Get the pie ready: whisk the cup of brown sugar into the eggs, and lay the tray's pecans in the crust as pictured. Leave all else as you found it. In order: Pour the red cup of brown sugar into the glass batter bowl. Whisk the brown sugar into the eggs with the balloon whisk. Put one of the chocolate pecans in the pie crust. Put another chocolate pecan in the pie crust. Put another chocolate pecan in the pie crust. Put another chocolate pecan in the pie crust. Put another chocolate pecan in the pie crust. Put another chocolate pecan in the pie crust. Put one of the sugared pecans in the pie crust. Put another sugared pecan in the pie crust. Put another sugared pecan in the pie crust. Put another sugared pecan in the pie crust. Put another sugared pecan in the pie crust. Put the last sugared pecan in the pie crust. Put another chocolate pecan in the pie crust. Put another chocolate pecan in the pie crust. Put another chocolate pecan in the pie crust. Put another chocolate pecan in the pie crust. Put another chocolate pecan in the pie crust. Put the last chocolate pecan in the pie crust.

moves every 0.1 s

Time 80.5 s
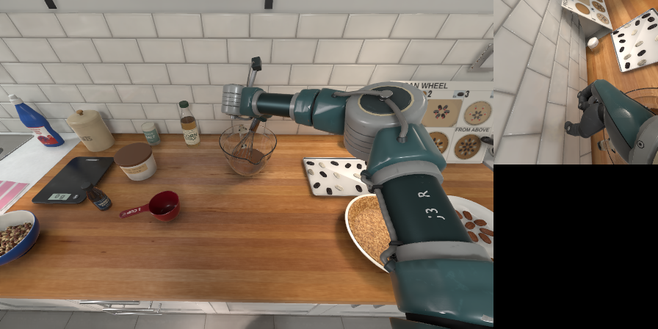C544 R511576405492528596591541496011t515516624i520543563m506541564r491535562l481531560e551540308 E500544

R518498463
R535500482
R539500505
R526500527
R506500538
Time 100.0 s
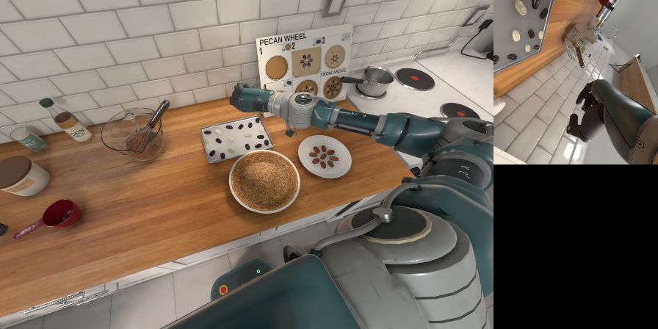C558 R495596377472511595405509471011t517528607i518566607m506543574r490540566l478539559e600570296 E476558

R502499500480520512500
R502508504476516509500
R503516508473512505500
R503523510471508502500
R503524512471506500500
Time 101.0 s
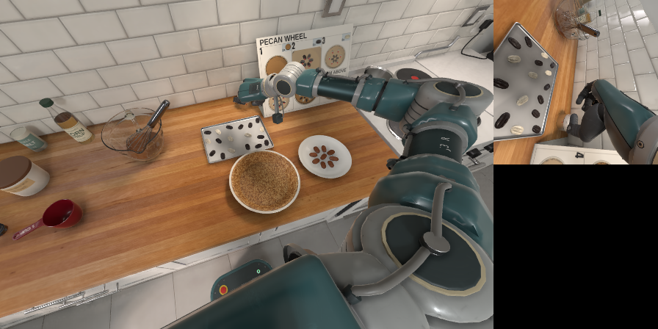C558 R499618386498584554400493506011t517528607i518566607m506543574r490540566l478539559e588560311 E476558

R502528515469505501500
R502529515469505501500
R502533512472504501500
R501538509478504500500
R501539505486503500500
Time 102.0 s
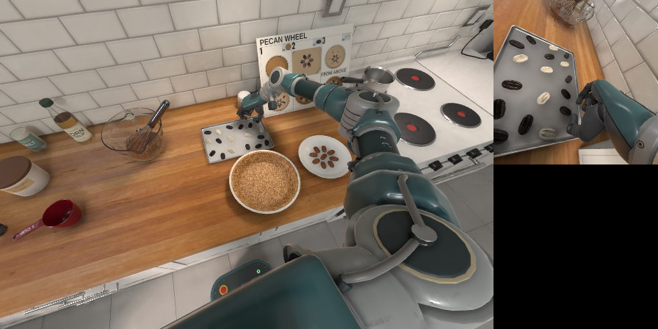C558 R501646392499600500402499518011t517528607i518566607m506543574r490540566l478539559e565574322 E476558

hold
R500507497500498499500
R500515496499497499500
R499518496499497499500
R499514498
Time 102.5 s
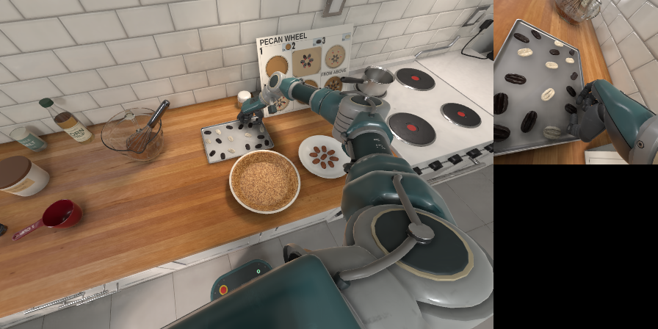C558 R501652391500600499401500515011t517528607i518566607m506543574r490540566l478539559e562576322 E476558

R500508498
hold
hold
Rt501503500i500498501
Rt500505500i500496501
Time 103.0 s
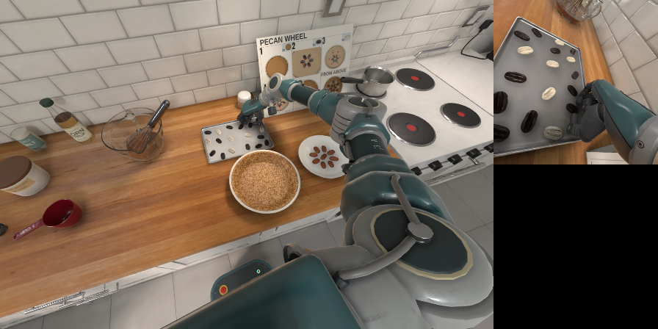C558 R501652391500600499401500515009t517530606i518565607m506543574r490540566l478539559e561578322 E476558

hold
Rt500503500i500496501
Ri500496501
Ri500496501
Rt500498500i500499500
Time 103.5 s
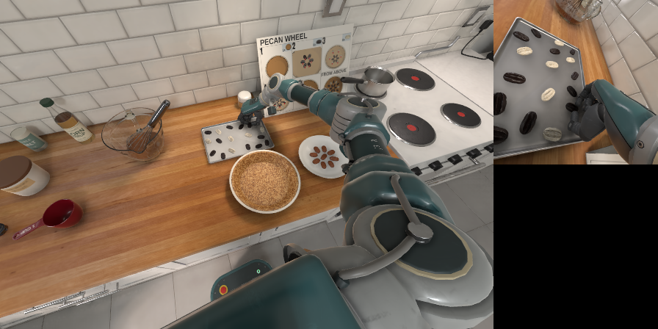C558 R500652392499600500401500515004t517533606i518560608m506543574r490540566l478539559e561578322 E476558

Rt500501499i500498499m500500498r500500498l501500499
Rm500500497r500500497l501500497
Rt501503499i501497500m500500497r500500497
Rt501503499m500500497r500500497l500500497
Rm500500497r500500497
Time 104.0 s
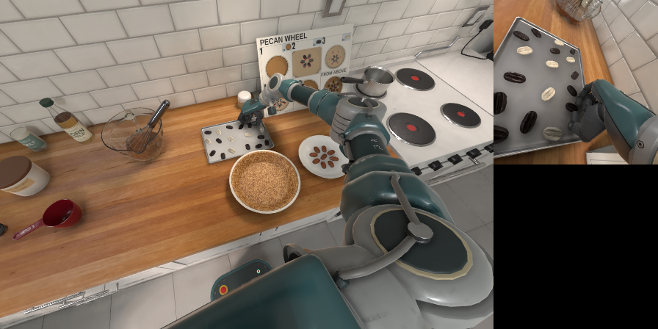C558 R501652391500600500401500515003t518533606i519560607m506544570r490540562l479539556e561578322 E476558

R501502497i500497499m500500497r500500497l500500498
Rm500500497r500500497l501501498
R501501497m500500497r500501498l501501498
R501494498e502494500
R501485497m500501498r500501499l500501499e505490502
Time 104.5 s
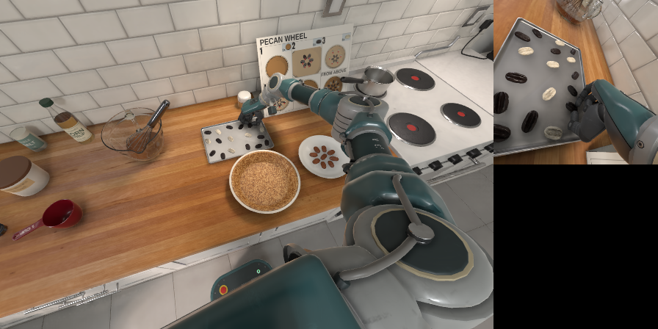C558 R501652391500600499401500515003t518534606i518559607m506544566r490540559l479540553e561577322 E476558

R500473495501499500500e511486501
R500467488500496500500i500498500r499501499e515484499
R502469473500489500500t500502500m500500501r499501500l500499501
R503477456500481500500m500499502r500501501
R503488443500476500500r500500502
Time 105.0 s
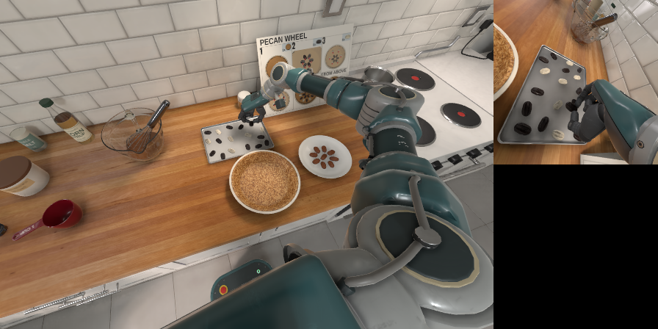C558 R502638378500600501400500496003t518534606i518559608m506544566r490542559l478540554e572569320 E476558

R504496437500474500500t500503499m500500502
R504500435499473500500i501497499m500500501e522497487
R504500436499473500500e519494489
R503500436499473500500t500504498i501496498m500500499r500501499
R504501436499472500500m500501498r500501498l500501499
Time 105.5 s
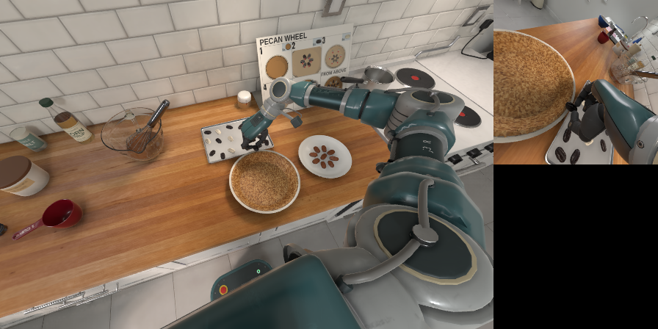C558 R504637347500600501413501451002t518534606i519559608m506544567r490542559l478540554e584566313 E476558

R504504438499473500500
R504510444499476499500m500500498
R502520459499483499500m500500499r500500499
R501528476499490500500
R500527489t500502499i500497499m500500501r500500501e495507502
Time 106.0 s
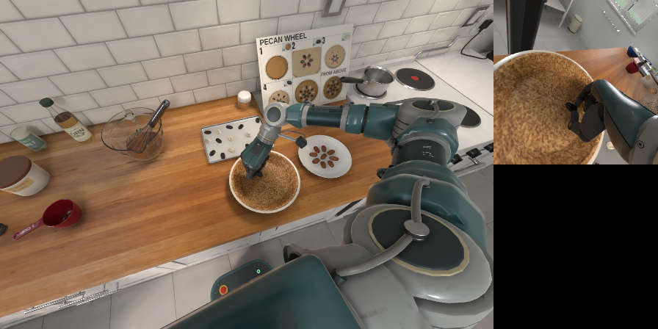C558 R506645327501600501432501427003t518534606i519559608m506544565r490542558l478541553e587569310 E476558

R499519496m500500502l501499501
R499509499
R500503498m500500502r500499501
hold
hold
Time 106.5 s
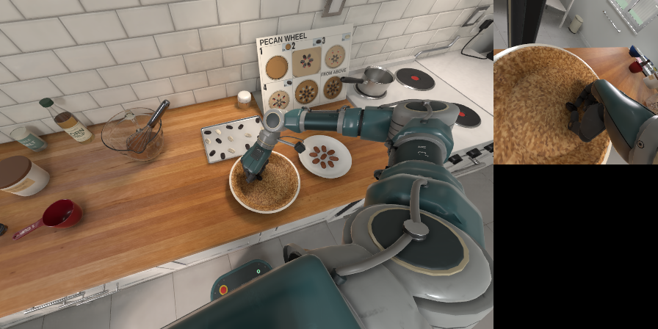C558 R506650326500600500433500426003t518534606i518559608m506544567r490541560l479540554e586570311 E476558

R499500499t500502499i500498499l500500501
R499501498t500501500i500499500l500500501
Rt500499500i500501500l500500499
Rt500498500i500502500l500500499
Rt500497501i500503500
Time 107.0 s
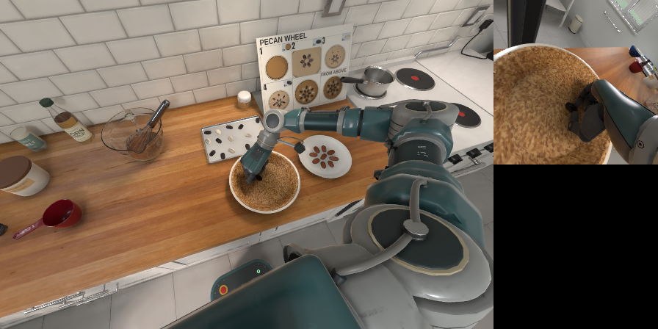C558 R506650326500600500433500426004t518533606i518560608m506544568r490541560l478540554e586571311 E476558

R499498499t500497500i499503500
R499491499t500495500i499507500m500500502r500500502l500500502
R499483500i499505500m500499504r500500503
R499475504500501500500t500498500m500499505r500500503
R497470511500503500500l500500502
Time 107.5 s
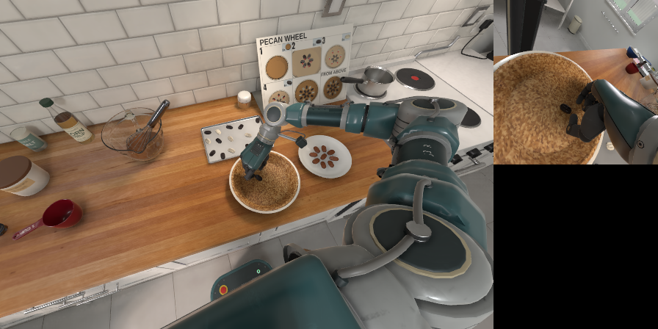C558 R506643327500600500432500427012t518528607i517567608m506543572r490541563l478540556e587569311 E476558

R492476529500508500500m500500502r500500502
R488488545500513499500r500500502
R485496555500517500500m500500501r500500502l501500502
R486500557500517500500e475503516
R488503551501515500500r500499501
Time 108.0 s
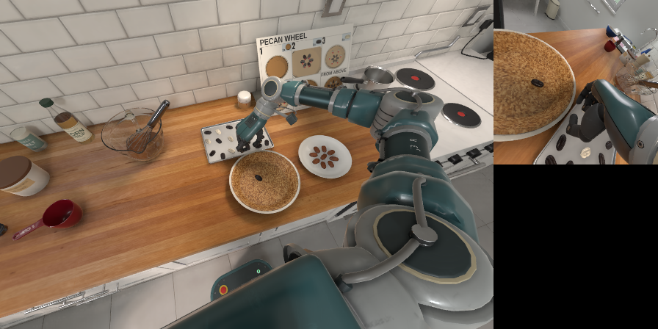C558 R500638349500600499417500443012t518528607i517567608m506543574r490541565l479540558e579569316 E476558

R489508542501513500500r500499501l500499501
R493515525501508500500
R497520511501504500500
R499515502
hold
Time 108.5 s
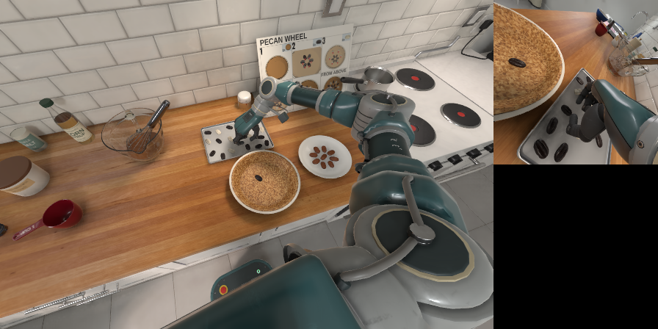C558 R497646362500600499411500455012t518528607i517567608m506543574r490540566l478539559e571573319 E476558

hold
hold
R501508496
R502516493
R502519494501500500500
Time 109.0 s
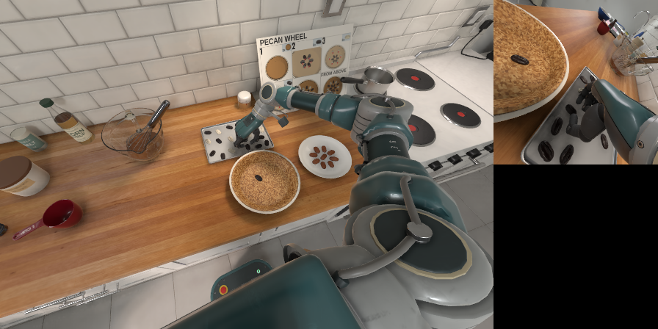C558 R498649360500600500411500455012t518528607i517567608m506543574r490540566l478539559e571575319 E476558

R500514497
R499508498
R499503498
hold
hold
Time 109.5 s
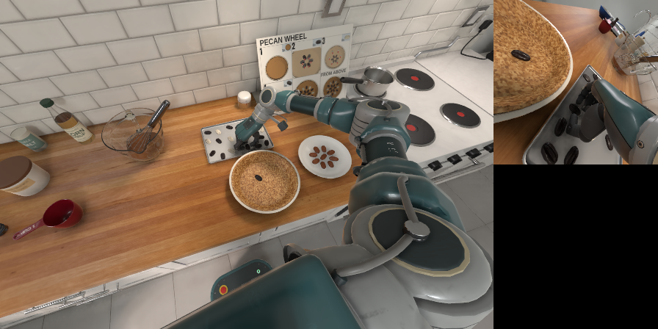C558 R498653360500600501411500455012t518528606i517566607m506543574r490540566l478539559e571576319 E476558

Rt500505500i500496501
hold
Ri500496501
Ri500496501
Rt500501500i501496501
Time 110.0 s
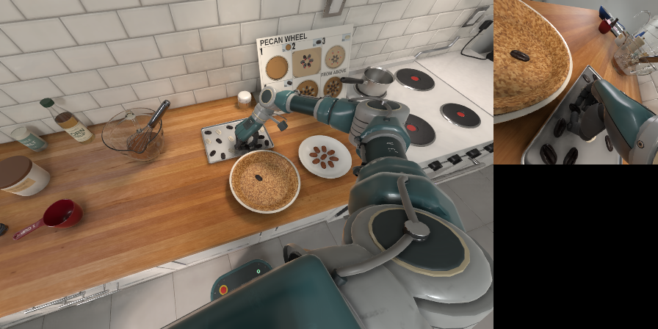C558 R497652360499600501411500455005t518532606i518561607m506543574r490540566l478539559e571576319 E476558

Rt500499500i500500501
Rt500500499i500499499r500500499
Rt500502498i500498498m500500497r500500497l501500497
hold
Rt500503499i500497500m500500497r500500497
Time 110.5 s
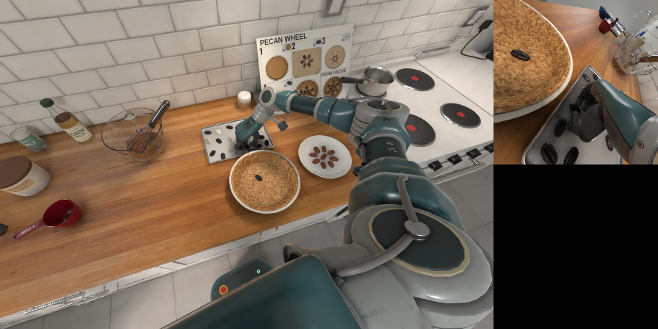C558 R498653360500600500411500455004t518533605i518561606m507543572r490540564l479539557e571576319 E476558

Rt500502500m500500497r500500497l501500498
Rm500500497r500500497l500500498
Rm500500497r500500497l500500498
R501498499m500500497l500501498
R501490499e502493502
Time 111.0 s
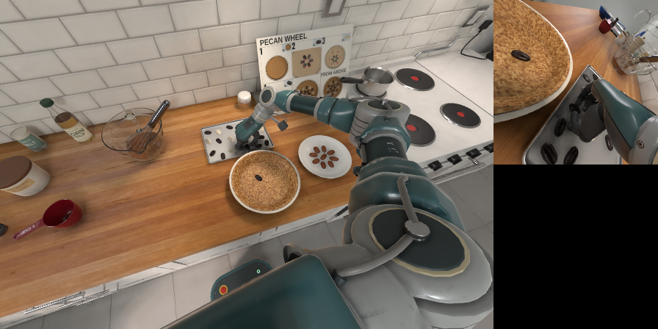C558 R498652360500600500411500455004t517533606i518560607m507543567r490540559l479540554e571576319 E476558

R501479498t501503499i501496499m500501498r500501499l500501499
R500468497500499500500
R504467487500497500500
R511474470500493500500m500500499r499501499l500501499
R519484454500490499500
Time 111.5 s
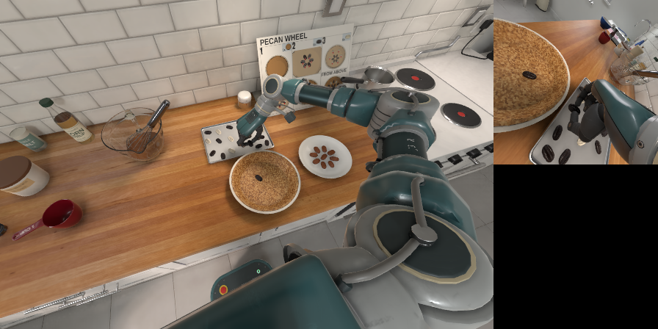C558 R501639352500600501414500449004t518533606i519560607m507544565r490541558l478541553e578569316 E476558

R523493445500488499500e533488480
R524498442499487500500e531488479
R524500441499487500500
R523503442499487500500
R522506445499488500500
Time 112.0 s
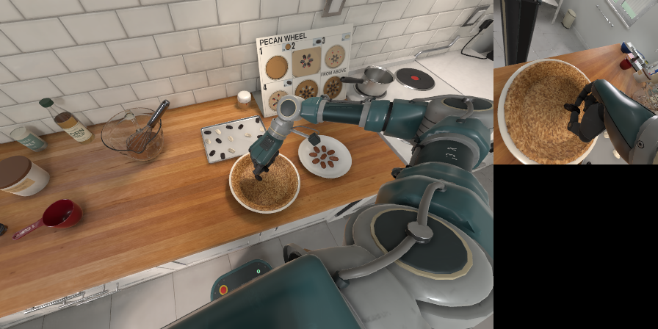C558 R514638324500600501428501431004t518533606i519560607m507544564r490541558l478541552e594564305 E476558

R517514456499490500500
R510525475
R503529490
R500525497
R499515499500499500500
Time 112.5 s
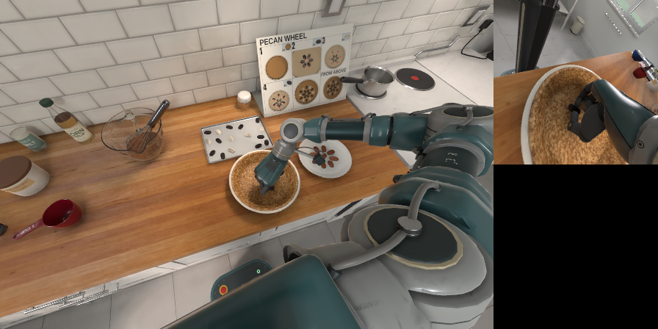C558 R517649315500600500432500426004t518533606i519560607m507544564r490541558l478541552e597566302 E476558

hold
R500500498
hold
hold
R499501499t500502499i500498499
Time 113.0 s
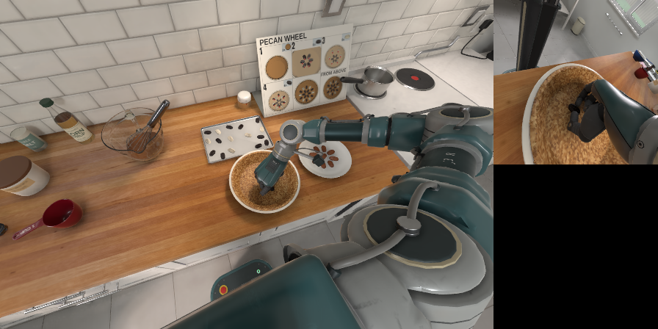C558 R517650315500600501433500426004t518533606i519560607m507544564r490541558l478541552e596567302 E476558

Rt499500500i500499500
Rt500499500i500501500
Rt500498500i500502500
Rt500497500i500503500
R499498499t500496500i500504500
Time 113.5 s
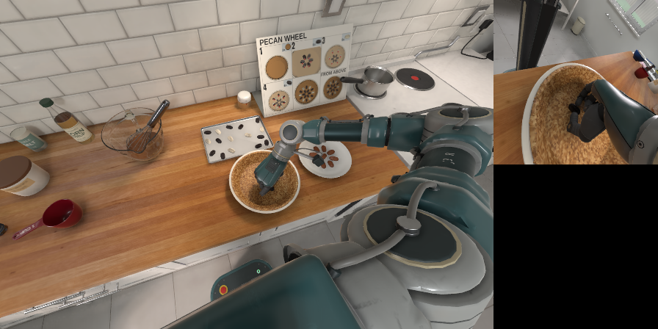C558 R517651315500600500433500426008t518530606i519562607m507544564r490541558l478541552e596567302 E476558

R499491499i499504500m500500501r500500501l500500501
R498483500501501500500m500499503r500500502
R493474504501503500500m500500506r500500504l500500503
R485470511500506500500m500500506r500500504l501498505e497492505
R470478522499512500500m500500506r500500504e486499515
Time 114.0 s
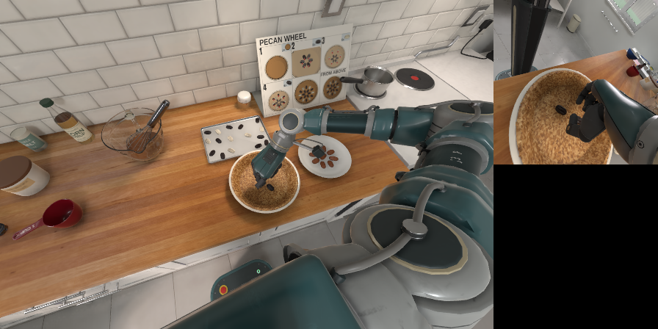C558 R514641318500600501430501429012t518528606i518565607m507544570r490541562l478540555e596564303 E476558

R457489533500518500500r500500502l500500502e477506522
R450496539500521500500r500500502l500500502
R449498540500522500500r500500502
R449499540501522500500m500500501
R449500539501521500500r500499501
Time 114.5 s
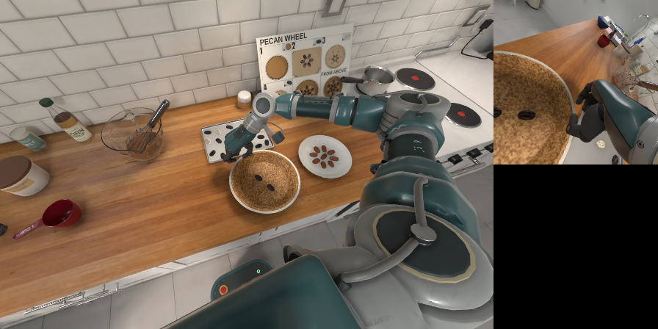C558 R488638339501600500408501461011t518528606i518565607m507543574r490541565l478539559e581569315 E476558

R453503536501519501500e465507519
R460508530501517501500e467506516
R475515520501512500500
R488520509501506500500
R497516502
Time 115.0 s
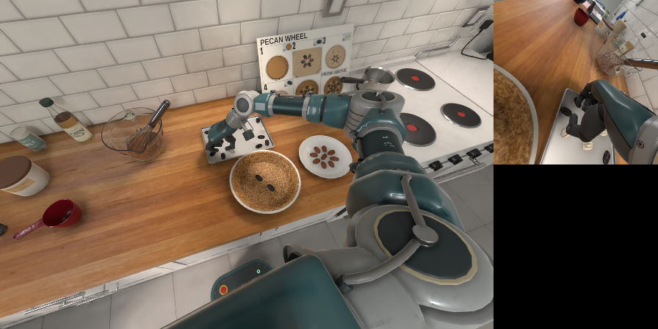C558 R474645350500600500402500481011t518528606i518565607m507543574r490540566l478539559e567573321 E476558

R499506499
hold
hold
hold
R500508497
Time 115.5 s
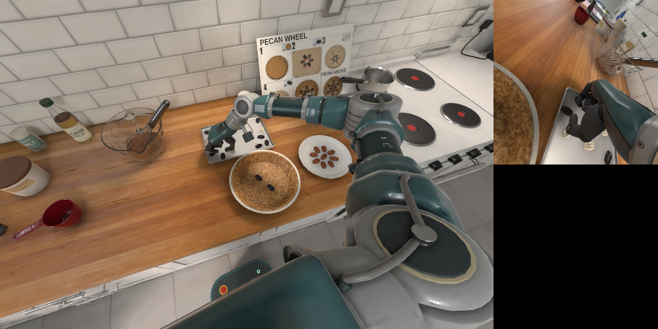C558 R473646350500600500402500481011t518528606i518565607m507543574r490540566l478539559e567574321 E476558

R500516496
R500519496
R499515497
R500508498
hold
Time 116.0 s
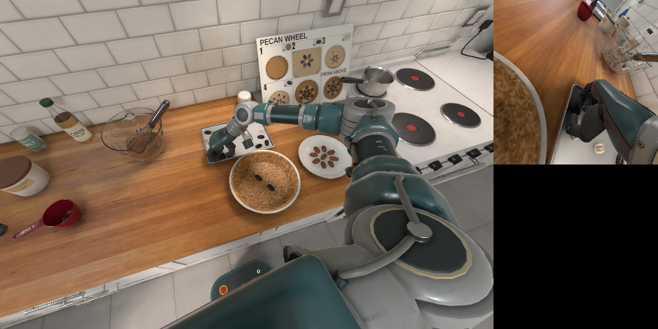C558 R473652349500600500402500481011t518528606i518565607m507543574r490540566l478539559e565577321 E476558

Ri500501501
Rt499500501
Rt500502501i500499502
Rt500505500i500496501
hold
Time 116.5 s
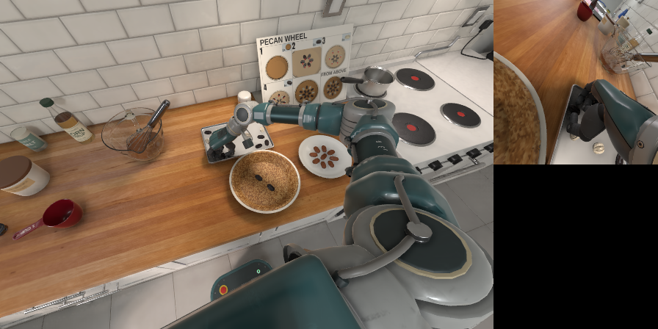C558 R473652350500600500402500481007t518531606i518563607m507543574r490540566l478539559e565577321 E476558

Ri501495500
Ri501496500
R501502498t500498500i500500501
Rt500500499i500499499m500500499
Rt500502499i500498499m500500497r500500497l501500497
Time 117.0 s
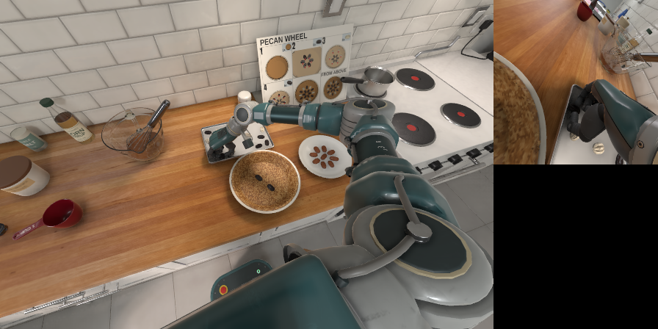C558 R473652349500600500402500481005t518532606i518561607m507543574r490540566l478539559e565577321 E476558

Rt500503499i500496499
Ri500497500m500500497r500500497
Rm500500497r500500497l500500498
Rm500500497l500500498
Rm500500497r500500497l500500498
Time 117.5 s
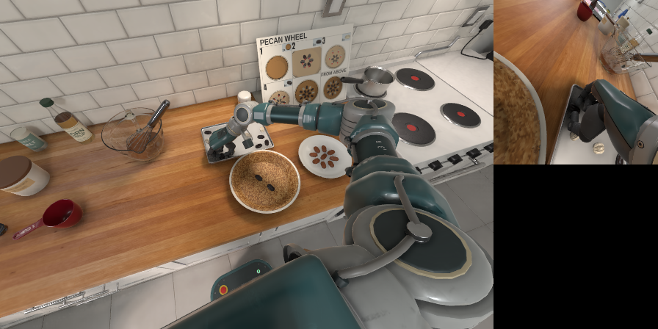C558 R473652349500600500402500481004t518533606i518560607m507543569r490540561l479540555e565577321 E476558

R501501498m500500497l500501498
R501494498
R501484498m500501498r500501498l500501498
R503470497501501500500t500503499i501495498m500501498e511482501
R509462493502503500500
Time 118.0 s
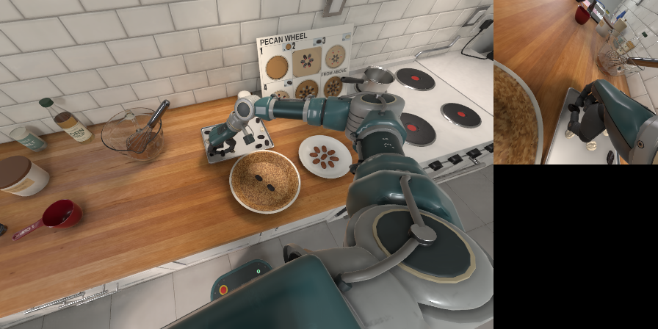C558 R475644349500600501402500482004t518533606i518560608m507544565r490541558l478541552e568574321 E476558

R527468484505507500500r500502499
R544480474508512501500
R557491467510516501500
R559497464510517501500
R557502464509517500500
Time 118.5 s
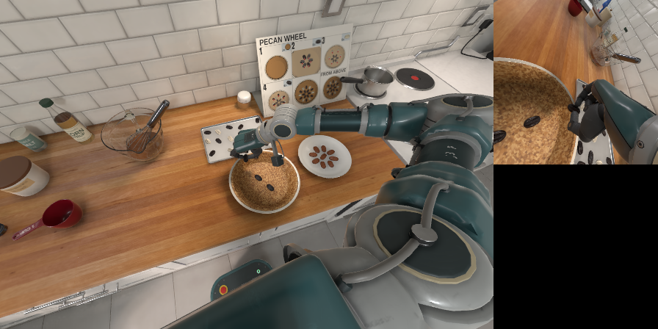C558 R499637336500599517400499506004t518533606i518560608m507544564r490542557l478541552e594563306 E476558

R552507468509516499500
R537518477507512499500
R521530486504507499500
R508530494
R503523498
